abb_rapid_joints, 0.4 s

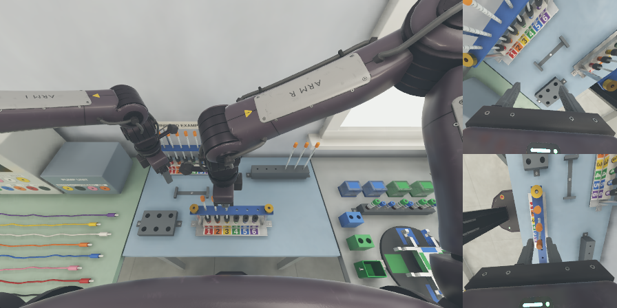R joints 115 6 -116 113 -60 16 105, 357 19 1085, -2 -1 -100, 100 0 -2, 26. L joints 110 44 -127 103 -64 8 -83, 476 240 1042, 0 0 -100, -75 -66 0, 80. Torso joints 881. Base. Head 0 52. Camera 132 2 1585, 61 0 -79, 0 -100 0
T_ROB_R: MoveAbsJ [115.4,5.7,-115.8,112.5,-59.8,15.9,104.9], vmax, fine, tool0;
T_ROB_R: g_MoveTo 25.5;
T_ROB_L: MoveAbsJ [109.7,44.3,-127.4,102.9,-64.3,8.5,-82.9], vmax, fine, tool0;
T_ROB_L: g_MoveTo 79.8;
Set_torso [880.8];
Set_base [0.0,0.0,0.0];
Set_head [0.0,52.0];

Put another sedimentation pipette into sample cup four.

T_ROB_R: MoveAbsJ [117.4,6.0,-115.5,113.4,-59.6,17.1,105.6], vmax, fine, tool0;
T_ROB_R: g_MoveTo 30.5;
T_ROB_L: MoveAbsJ [109.6,44.4,-127.4,102.9,-64.3,8.4,-82.8], vmax, fine, tool0;
Set_base [0.0,-0.1,0.0];
